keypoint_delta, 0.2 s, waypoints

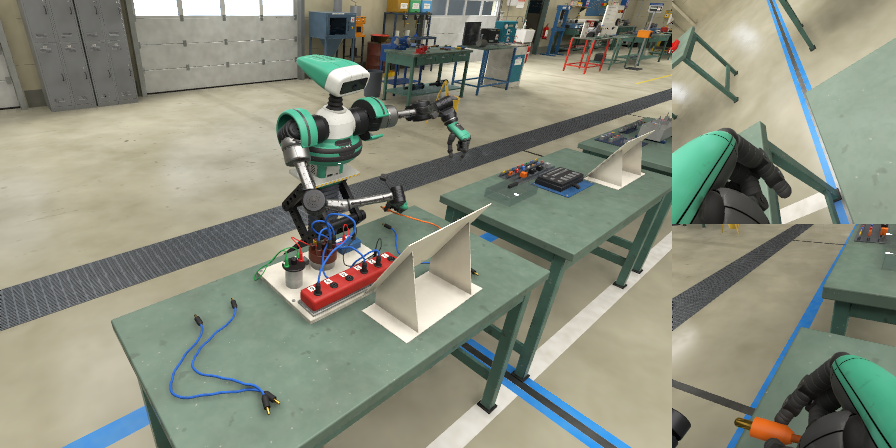R 260 841 1677, -40 80 44, 73 -2 68, 2, tips 16 36 123, 16 63 124, 7 45 63, -10 43 56, -22 42 51. L 528 592 1701, 0 100 -1, -75 0 66, 16, tips 15 -25 124, 15 -68 125, 7 -44 74, -10 -40 66, -21 -39 59. Base. Camera 917, 2 48 88, 100 -4 0

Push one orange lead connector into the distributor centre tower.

R472450483522516485514516480t501510497i502489497m500500500r500500500l500500500 L500500500496500503503500497t500500500i500500500m500500499r500500500l501499499 B500500500
